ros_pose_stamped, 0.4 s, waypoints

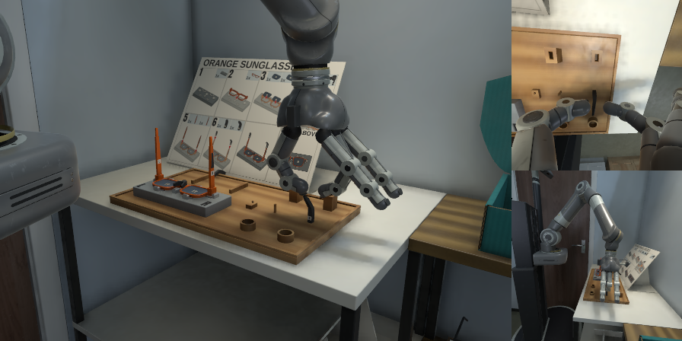R 397 -345 64, -3 -7 -100, -29 -95 8, 20, tips 0 -23 158, 30 125 157, 0 20 160, -30 125 157. Camera -272 -459 305, 91 29 -29, 31 -95 1
pose: {position: {x: 0.3969, y: -0.3445, z: 0.0638}, orientation: {x: 0.988, y: -0.147, z: -0.011, w: 0.039}}
gripper: {position: 0.0196}
thumb: {thumb_x: 0.0000, thumb_y: -0.0226, thumb_z: 0.1579}
index: {index_x: 0.0303, index_y: 0.1245, index_z: 0.1569}
middle: {middle_x: 0.0000, middle_y: 0.0203, middle_z: 0.1596}
ring: {ring_x: -0.0303, ring_y: 0.1249, ring_z: 0.1568}

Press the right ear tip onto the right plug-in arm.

pose: {position: {x: 0.3973, y: -0.3426, z: 0.0514}, orientation: {x: 0.988, y: -0.147, z: -0.007, w: 0.042}}
thumb: {thumb_x: 0.0000, thumb_y: -0.0225, thumb_z: 0.1579}
index: {index_x: 0.0303, index_y: 0.1241, index_z: 0.1574}
middle: {middle_x: 0.0000, middle_y: 0.0207, middle_z: 0.1595}
ring: {ring_x: -0.0303, ring_y: 0.1248, ring_z: 0.1569}
